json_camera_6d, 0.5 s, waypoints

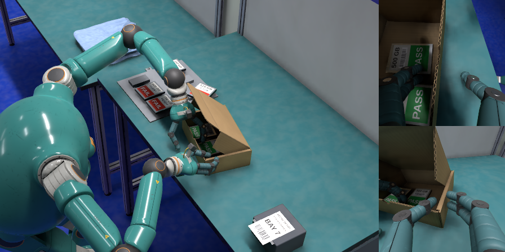R 70 109 1745, 75 -10 66, 58 59 -57, 18, tips 0 -18 145, 12 17 146, -12 17 147. L 1 57 1876, 23 94 24, -93 28 -22, 74, tips 0 46 146, 12 -45 146, -12 -45 147. Base. Camera 1327, 2 -74 -67
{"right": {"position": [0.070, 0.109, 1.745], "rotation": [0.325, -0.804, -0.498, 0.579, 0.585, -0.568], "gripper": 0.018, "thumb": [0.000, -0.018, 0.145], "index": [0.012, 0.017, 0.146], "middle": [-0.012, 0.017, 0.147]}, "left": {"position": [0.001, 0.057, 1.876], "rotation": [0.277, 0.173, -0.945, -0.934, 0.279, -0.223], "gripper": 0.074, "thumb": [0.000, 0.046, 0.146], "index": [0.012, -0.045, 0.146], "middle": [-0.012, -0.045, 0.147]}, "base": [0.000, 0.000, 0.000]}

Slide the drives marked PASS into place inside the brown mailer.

{"right": {"position": [0.070, 0.112, 1.748], "rotation": [0.321, -0.806, -0.498, 0.574, 0.583, -0.574], "gripper": 0.018, "thumb": [0.000, -0.019, 0.146], "index": [0.012, 0.017, 0.147], "middle": [-0.012, 0.017, 0.146]}, "left": {"position": [0.002, 0.047, 1.873], "rotation": [0.283, 0.180, -0.942, -0.925, 0.310, -0.219], "gripper": 0.061, "thumb": [0.000, 0.040, 0.146], "index": [0.012, -0.036, 0.146], "middle": [-0.012, -0.037, 0.147]}, "base": [0.000, 0.000, 0.000]}
